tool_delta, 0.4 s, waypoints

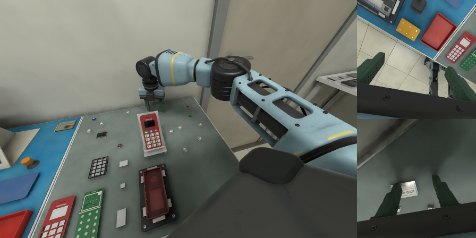R -120 382 487, 0 100 0, 100 0 -7, 56. L -454 196 -68, 0 100 0, 82 0 57, 110. Base. Head -35 43. Camera 409, 0 68 73, 100 0 0

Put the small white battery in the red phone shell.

R484471506500500501500 L500500500 B500500500
